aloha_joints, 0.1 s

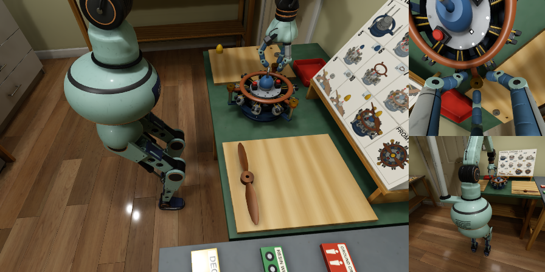R joints 7 28 101 2 43 -114, 483 -63 910, 0 0 -100, -28 96 0, 39, tips 0 -27 147, 24 14 147, -24 14 147. Torso joints 268. Base. Camera 204 -758 1342, 2 67 -74, 100 -8 -4
[0.125, 0.497, 1.762, 0.027, 0.743, -1.996, 0.28, 0.000, -0.027, 0.147, 0.024, 0.014, 0.147, -0.024, 0.014, 0.147, 0.268, 0.000, 0.000, 0.000]

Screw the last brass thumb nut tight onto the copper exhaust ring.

[0.124, 0.499, 1.763, 0.024, 0.741, -2.499, 0.17, 0.000, -0.014, 0.147, 0.013, 0.008, 0.147, -0.013, 0.008, 0.147, 0.268, 0.000, 0.000, 0.000]
